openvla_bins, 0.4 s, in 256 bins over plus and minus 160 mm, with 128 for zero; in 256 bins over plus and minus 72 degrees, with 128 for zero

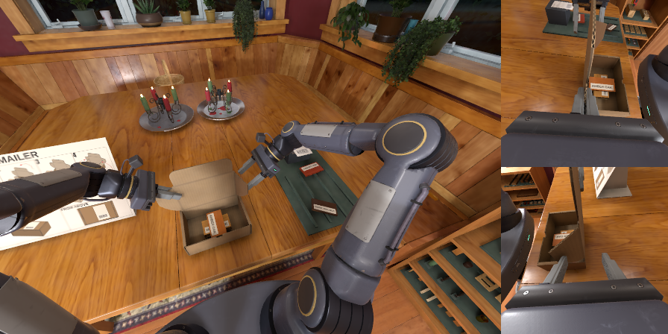R -18 40 658, -72 64 28, -35 -67 65, 66. L -233 88 591, 72 26 64, 35 67 -66, 2. Base. Head -17 46. Camera 1420, 0 -69 -72

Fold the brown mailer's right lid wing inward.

99 137 118 128 128 128 146 128 128 128 128 128 128 0 128 128 128 128 128
